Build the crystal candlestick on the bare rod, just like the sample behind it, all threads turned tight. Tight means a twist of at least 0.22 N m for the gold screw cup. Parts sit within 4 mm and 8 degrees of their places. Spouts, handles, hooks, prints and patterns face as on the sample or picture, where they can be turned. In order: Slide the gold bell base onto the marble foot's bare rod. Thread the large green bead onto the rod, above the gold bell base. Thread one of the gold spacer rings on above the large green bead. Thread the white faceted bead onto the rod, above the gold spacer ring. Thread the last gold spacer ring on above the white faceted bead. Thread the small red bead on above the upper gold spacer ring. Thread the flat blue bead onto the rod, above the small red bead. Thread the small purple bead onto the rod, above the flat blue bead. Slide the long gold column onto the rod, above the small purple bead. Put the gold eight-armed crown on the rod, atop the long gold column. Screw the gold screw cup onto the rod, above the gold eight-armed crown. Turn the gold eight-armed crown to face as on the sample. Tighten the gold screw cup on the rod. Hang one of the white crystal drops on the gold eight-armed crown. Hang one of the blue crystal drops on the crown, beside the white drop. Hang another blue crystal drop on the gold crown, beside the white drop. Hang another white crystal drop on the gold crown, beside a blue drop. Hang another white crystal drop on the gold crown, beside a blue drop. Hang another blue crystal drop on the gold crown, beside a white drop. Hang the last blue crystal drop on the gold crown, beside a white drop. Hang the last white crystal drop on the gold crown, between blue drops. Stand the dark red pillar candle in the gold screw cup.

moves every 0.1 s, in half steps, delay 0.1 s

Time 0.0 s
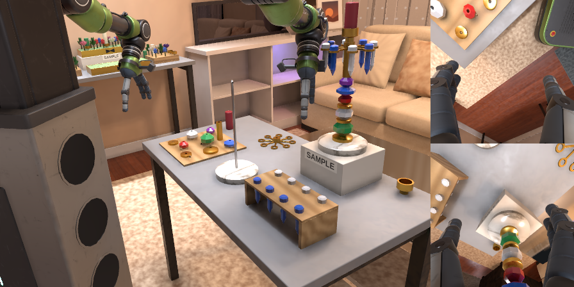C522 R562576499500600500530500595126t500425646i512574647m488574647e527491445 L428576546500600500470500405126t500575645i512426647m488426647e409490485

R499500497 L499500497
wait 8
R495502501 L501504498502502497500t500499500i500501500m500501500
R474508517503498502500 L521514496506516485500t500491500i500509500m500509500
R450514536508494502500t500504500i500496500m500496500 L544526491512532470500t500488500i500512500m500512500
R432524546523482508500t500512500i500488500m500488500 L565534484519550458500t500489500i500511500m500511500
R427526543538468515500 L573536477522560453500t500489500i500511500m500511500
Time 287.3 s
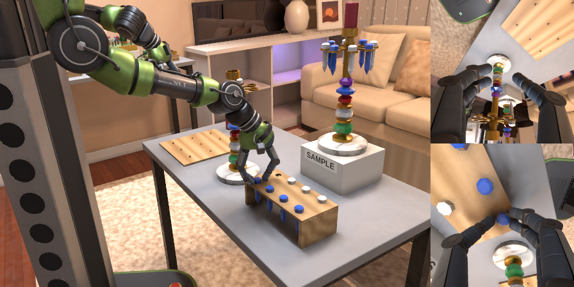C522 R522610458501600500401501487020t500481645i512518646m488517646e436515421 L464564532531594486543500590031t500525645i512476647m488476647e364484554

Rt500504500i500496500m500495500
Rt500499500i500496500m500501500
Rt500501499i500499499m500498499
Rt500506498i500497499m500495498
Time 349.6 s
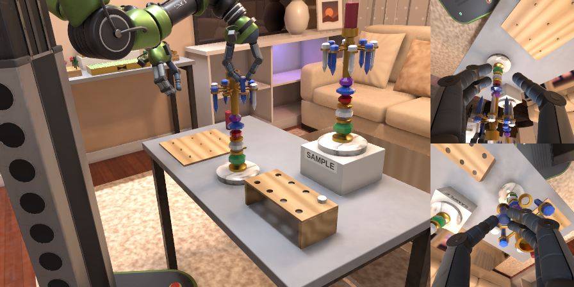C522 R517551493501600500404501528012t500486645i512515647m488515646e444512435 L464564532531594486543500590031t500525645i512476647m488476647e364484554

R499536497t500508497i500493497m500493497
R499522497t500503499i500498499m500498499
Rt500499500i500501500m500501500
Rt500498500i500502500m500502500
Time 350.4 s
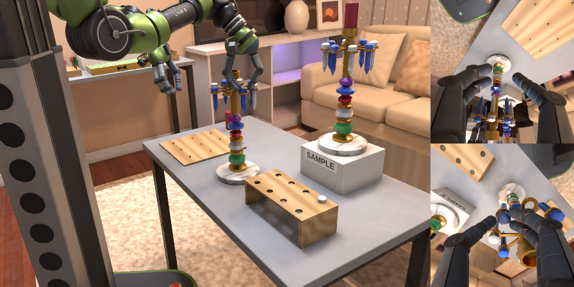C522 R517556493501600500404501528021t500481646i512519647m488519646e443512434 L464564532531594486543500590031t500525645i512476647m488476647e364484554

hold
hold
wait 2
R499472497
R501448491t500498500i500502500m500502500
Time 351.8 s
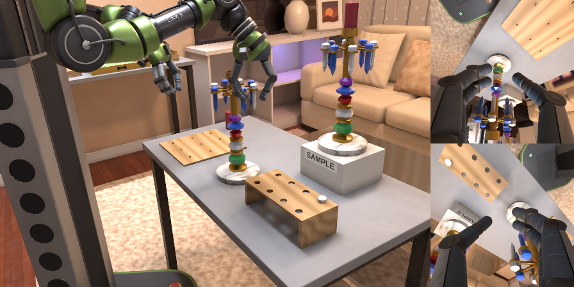C522 R522558466501600500403501524031t500475646i512524647m488523647e435515422 L464564531531594486543500590031t500525645i512476647m488476647e364484554

R567584395499492497500
R575588402499492497500
R583590412499492497500
R589592417498492499500
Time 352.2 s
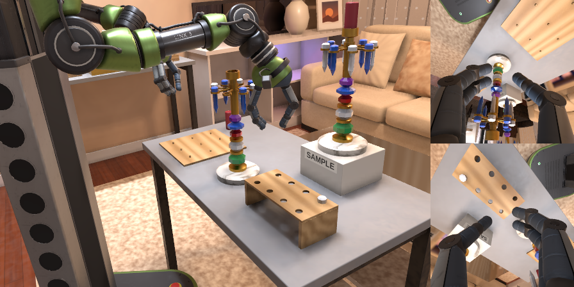C522 R532571450501600500402501519031t500475646i512524647m488523647e434515420 L464564532531594486543500590031t500525645i512476647m488476647e364484554

R593592422498492499500
R591594425499492497500
R585590431501494498500
R576586440501494498500
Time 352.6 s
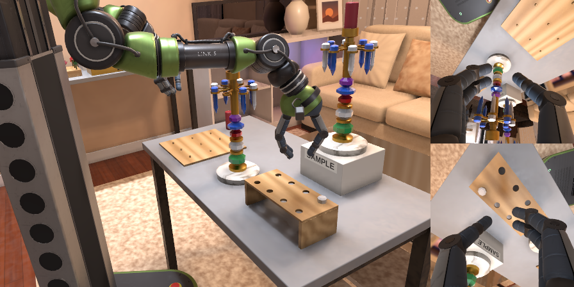C522 R547586438501600500401501515031t500475646i512524647m488523647e445513421 L464564532531594486543500590031t500525645i512476647m488476647e364484554

R559572453
R540560466
R523538481
R509522492
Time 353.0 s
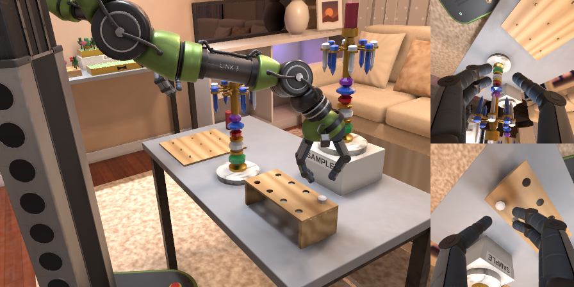C522 R556597430501600500401501513031t500475646i512524647m488523647e458510421 L464564531531594486543500590031t500525645i512476647m488476647e364484554

hold
hold
hold
hold
R498518499
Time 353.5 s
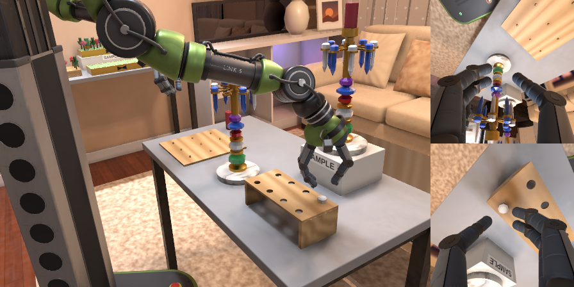C522 R557598430502600500401502513031t500475646i512524647m488523647e460509421 L464564532531594486543500590031t500525645i512476647m488476647e364484554

R498534499
R498548499
R500550500
R500544500
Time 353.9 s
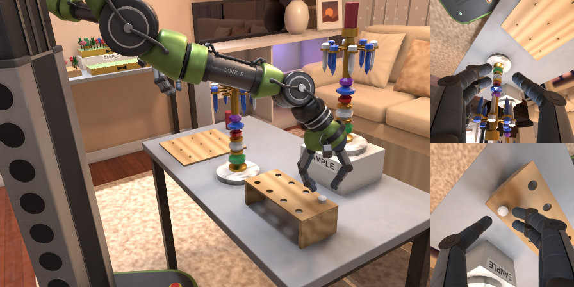C522 R557602430501600500401501513031t500475646i512524647m488523647e462508422 L464564531531594486543500590031t500525645i512476647m488476647e364484554

R500536500
R500528500
R498522499
hold
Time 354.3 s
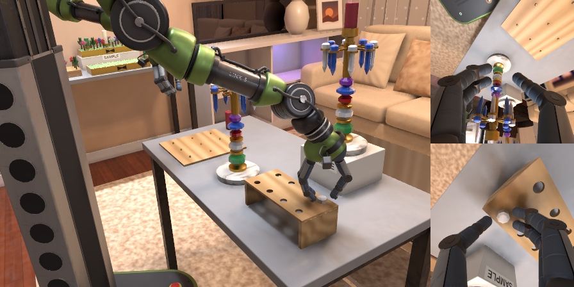C522 R557608430501600500401501513031t500475646i512524647m488523647e467506422 L464564532531594486543500590031t500525645i512476647m488476647e364484554

hold
hold
Rt500505500i500495500m500496500
Rt500506500m500495500
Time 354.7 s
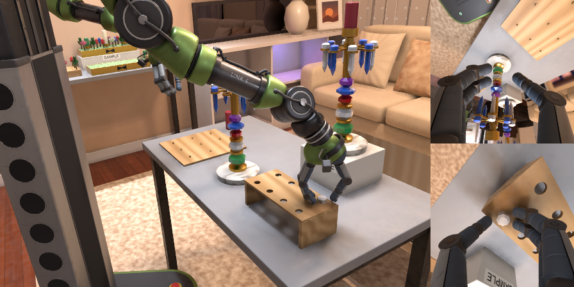C522 R557610430502600500401502513031t500475646i512524647m488523647e468506422 L464564532531594486543500590031t500525645i512476647m488476647e364484554

R500504500i500495500m500495500
Rt500506500i500495500m500495500
Rt500506500i500495500m500495500
Rt500506500i500495500m500495500
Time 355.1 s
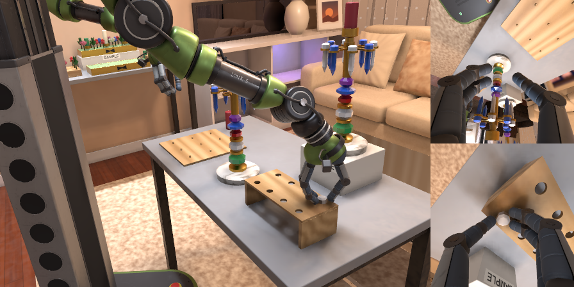C522 R557610430502600500401502513018t500483646i512518647m488517647e468506422 L464564532531594486543500590031t500525645i512476647m488476647e364484554

Rt500501500i500495500m500495500
Rt500503498i500498499m500498499
Rt500507497i500495498m500495498
Rt500512495i500493497m500493497
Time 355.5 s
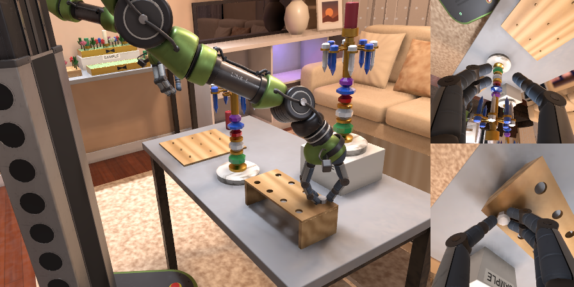C522 R557610430502600500401502513014t500484646i512515647m488515647e468506422 L464564532531594486543500590031t500525645i512476647m488476647e364484554

Rt500512495m500492497
Ri500492497
Rt500510496
Rm500491497
